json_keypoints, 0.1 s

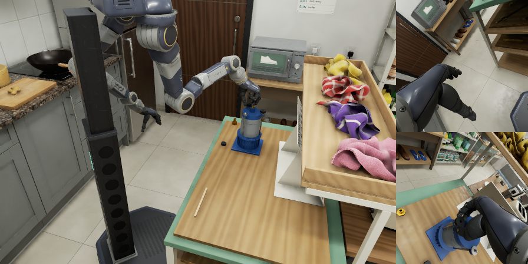R 573 -81 1031, 0 1 -100, 96 -29 0, 19, tips 14 30 124, 24 64 126, 6 63 125, -9 41 58, -21 40 52. L 191 289 797, 0 0 -100, -96 -29 0, 96, tips 15 12 123, 21 -106 124, 4 -106 125, -13 -107 122, -28 -104 102. Base. Camera -230 -1092 1655, 39 75 -53, 89 -45 2
{"right": {"points": [573.1, -82.1, 1151.2, 554.4, -75.8, 1031.3, 591.5, -87.0, 1031.1], "thumb": [14.3, 29.9, 124.3], "index": [23.6, 64.4, 125.8], "middle": [6.0, 63.0, 125.2], "ring": [-9.5, 40.7, 57.6], "little": [-21.2, 40.3, 52.5]}, "left": {"points": [190.8, 289.5, 916.9, 135.2, 272.2, 797.0, 246.1, 306.3, 796.9], "thumb": [15.0, 12.0, 123.1], "index": [21.1, -105.7, 124.2], "middle": [4.0, -106.2, 125.3], "ring": [-12.6, -106.9, 121.5], "little": [-28.2, -104.4, 102.2]}, "base": [0.0, 0.0, 0.000]}

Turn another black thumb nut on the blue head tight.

{"right": {"points": [574.1, -80.7, 1151.6, 565.5, -72.9, 1031.6, 582.8, -89.2, 1031.7], "thumb": [17.4, 47.7, 118.8], "index": [22.2, 54.1, 122.8], "middle": [5.5, 54.7, 121.5], "ring": [-10.5, 41.7, 56.6], "little": [-20.9, 40.5, 52.2]}, "left": {"points": [190.7, 289.2, 917.1, 135.4, 271.9, 797.1, 246.2, 306.1, 797.1]}, "base": [0.1, 0.1, 0.000]}
